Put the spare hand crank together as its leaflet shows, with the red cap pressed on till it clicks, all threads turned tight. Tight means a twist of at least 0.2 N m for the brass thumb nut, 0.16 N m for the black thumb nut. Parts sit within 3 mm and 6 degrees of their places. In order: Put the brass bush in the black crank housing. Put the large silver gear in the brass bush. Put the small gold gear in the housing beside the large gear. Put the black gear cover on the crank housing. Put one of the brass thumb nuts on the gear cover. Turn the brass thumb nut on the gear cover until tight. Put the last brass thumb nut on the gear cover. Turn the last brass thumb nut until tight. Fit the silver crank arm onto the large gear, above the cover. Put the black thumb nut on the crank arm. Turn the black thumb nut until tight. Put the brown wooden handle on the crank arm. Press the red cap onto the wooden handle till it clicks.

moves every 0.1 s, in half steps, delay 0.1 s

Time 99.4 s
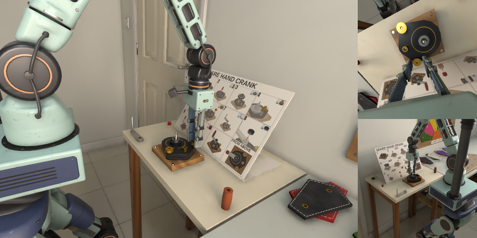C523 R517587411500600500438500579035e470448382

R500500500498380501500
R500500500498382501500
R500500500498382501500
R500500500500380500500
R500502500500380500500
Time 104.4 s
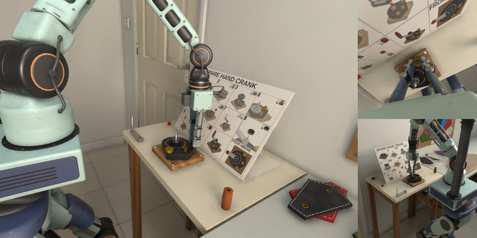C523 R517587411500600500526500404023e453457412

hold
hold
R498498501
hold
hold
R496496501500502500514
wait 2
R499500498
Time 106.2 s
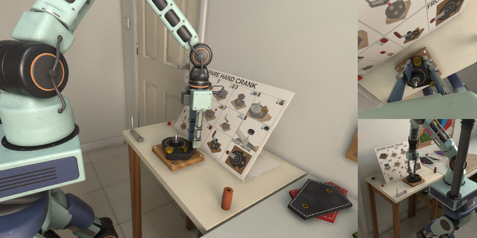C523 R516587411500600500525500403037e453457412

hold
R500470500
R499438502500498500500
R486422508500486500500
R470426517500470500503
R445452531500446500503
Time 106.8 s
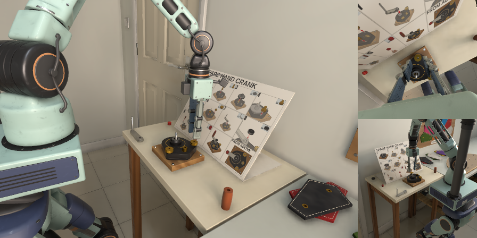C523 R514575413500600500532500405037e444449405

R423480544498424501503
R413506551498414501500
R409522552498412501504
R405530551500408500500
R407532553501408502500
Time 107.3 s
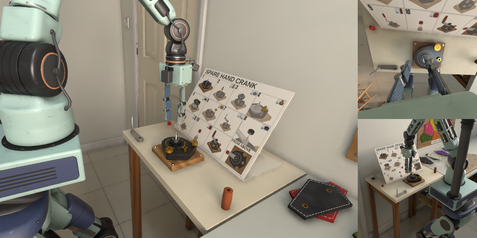C523 R492573424501600499588499452046e434442397

R409532552501410502500
R409534552501412502500
R410540550500416500500
R416548546500420500500
R441550532501442502500
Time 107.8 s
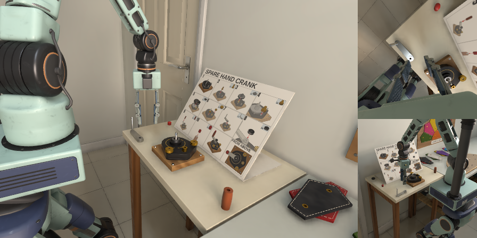C523 R468583438501600500595499532046e430444400

R462550520501462502500
R484532509
R495510504501496502500
hold
hold
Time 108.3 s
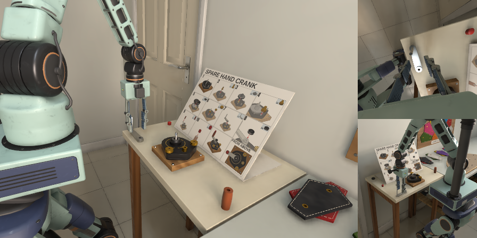C523 R461591442500600500584500554046e431447405

R498514494
R497528489
R499534490
R499530498
R500518500
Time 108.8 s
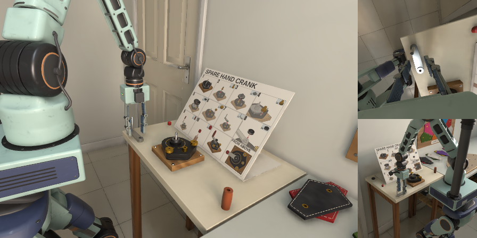C523 R460597440500600500584500554046e434450409

hold
hold
R500500500502500499460
R500500500500500500460
R500500500500500500460
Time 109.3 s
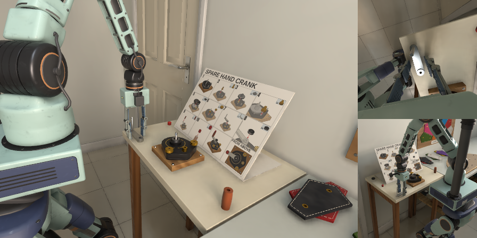C523 R460599440500600500584500554041e434450409

R500500500500500500465
R500500500
hold
hold
hold
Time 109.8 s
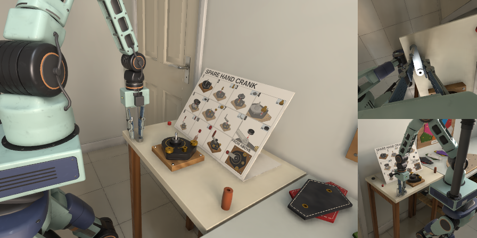C523 R460598440500600500584500554025e434450409

R509476495
R521452487
R539436476500498500500
R555434467
R568436461500498500500
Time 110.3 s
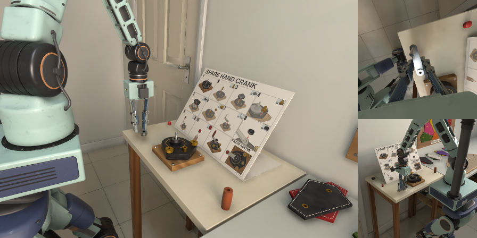C523 R468586436500600500584500555025e434444399

R573442457500496500500
R573448457498496499500
R575450457
R573460457498498499500
R567476459500496500500
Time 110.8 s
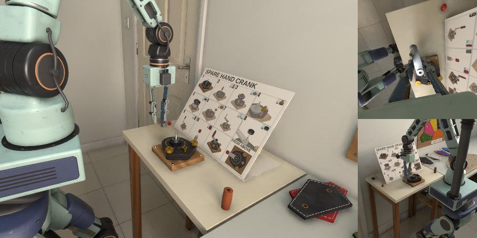C523 R488573424500600500582500557025e439439388

R548498473
R528516483
R511514495
hold
R500500500
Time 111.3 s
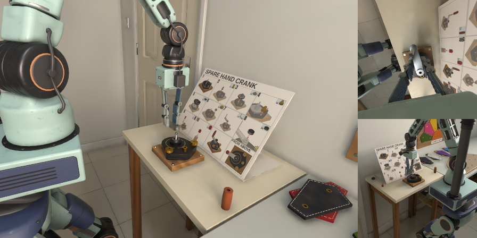C523 R495574420500600500581500558025e443440389

R500500500
R500500500
R499504498
R499512498
R499514498
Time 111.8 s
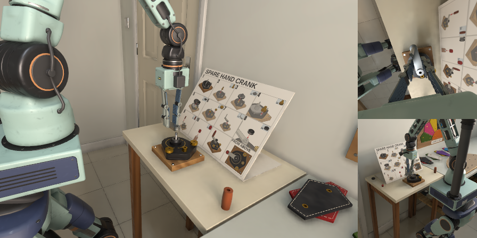C523 R495575420500600500581500558025e444441390

R500512500
R500510500
R500508500
hold
hold
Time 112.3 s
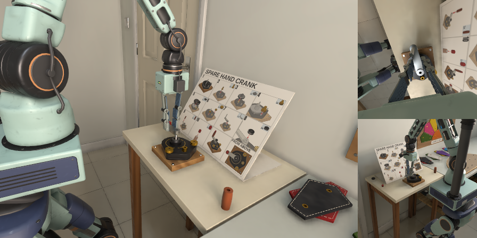C523 R495578420500600500581500558025e445442391

hold
R500512500
R498524501
R500526500
R499520498500500500513
R499512498
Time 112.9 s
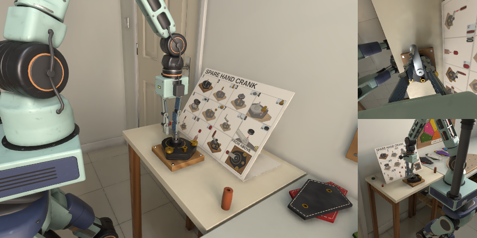C523 R495582420500600500581500558025e447444394

R500504500
hold
hold
hold
R500470500
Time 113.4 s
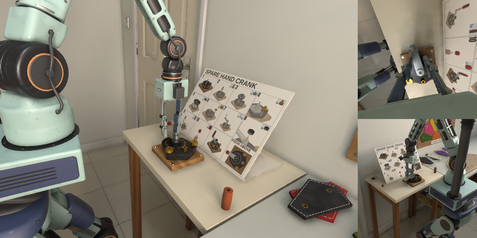C523 R495583420500600500581500558038e448444395

R500436500
R499412504499498498500
R502408512498496499500
R503426537493492496500
R500450563489488493500
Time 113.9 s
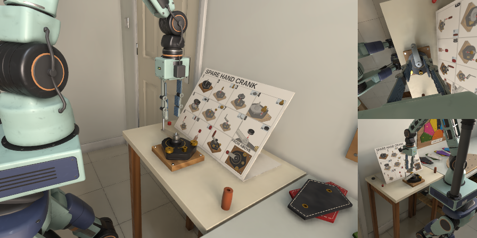C523 R495563423502600499579499561038e439438384

R488486585487484491500
R477508599487480491504e480528573
R468522601488480489500
R459528602490480488505
R460530596490482488500
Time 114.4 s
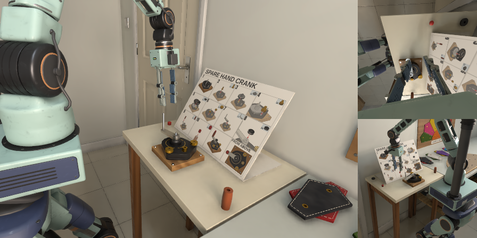C523 R489564448512599488568500573044e433445402

R461532599492482488503
R466532602492480488500
R475532599492480486500
R494536600492478486500
R517538597491478484500
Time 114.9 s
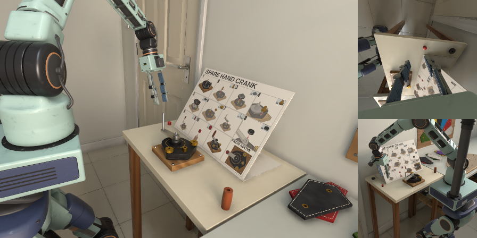C523 R482573475527595483553500585047e426461422

R547536586493478483500
R569534571494480485500
R589532555496482487500
R599534539497484489500
R604534527499486490500
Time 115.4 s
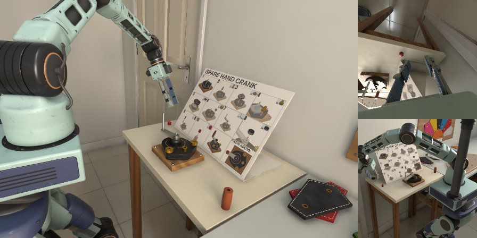C523 R500583493542589482538501593047e433483436

R601536518500488492500
R583538511500492494500
R558536506501494496500
R532522501
hold
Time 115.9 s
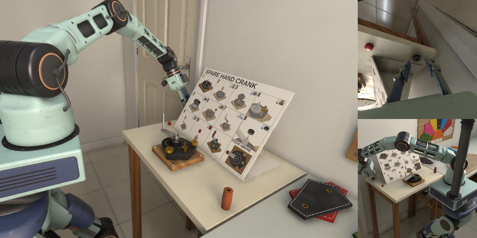C523 R518592496547587484532501595047e443495440

R502498499
hold
R502502499
R506512492
R511524486499500498500
R515528487
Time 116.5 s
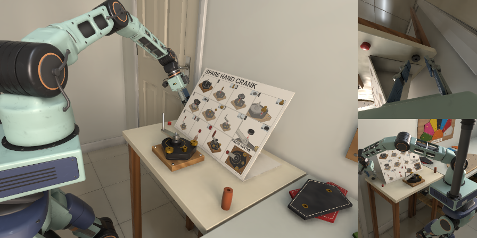C523 R519594495547587484532500595047e443495440

R515526494
R510516497
R502506499
hold
R500500500500500500460
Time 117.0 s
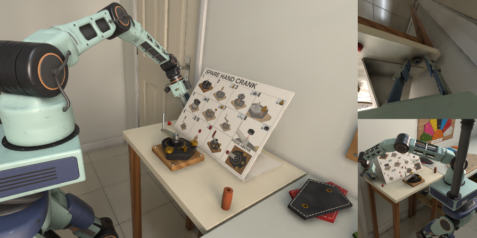C523 R521598494548586484532500595047e445497440

R500500500500500500460
R500500500500500500460
R500500500500500500460
hold
hold
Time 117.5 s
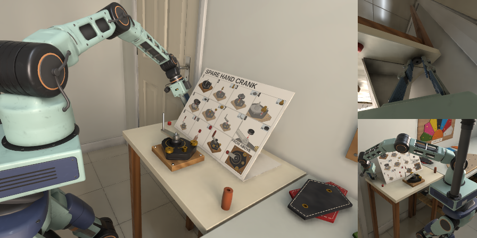C523 R521598494548586484532500595028e445497440

hold
hold
R486476496500492500500
R468452491500482500500
R442440482500464500500
